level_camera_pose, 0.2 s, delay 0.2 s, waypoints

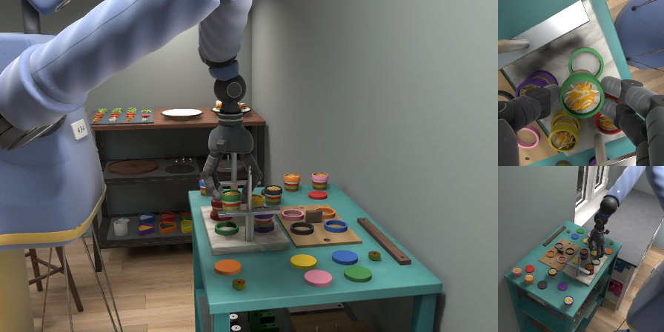R -43 411 1193, 1 100 0, -95 1 32, 44, tips 0 -34 176, 15 32 178, -15 32 178. Base. Camera 530, 0 27 96, 100 0 0
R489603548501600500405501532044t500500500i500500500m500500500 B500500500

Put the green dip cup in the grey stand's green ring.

R486607544501600500405501530029t500509498i500493499m500492498
